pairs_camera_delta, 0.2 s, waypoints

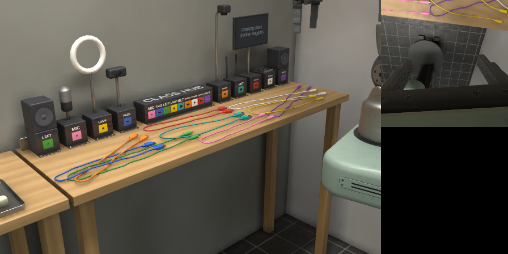R 367 -320 1367, 3 94 35, 62 -29 73, 110. Camera 497, -3 -94 -35

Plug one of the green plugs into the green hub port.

position x=-34 y=+5 z=-12 rotation rx=-0.1 ry=-4.3 rz=-1.5
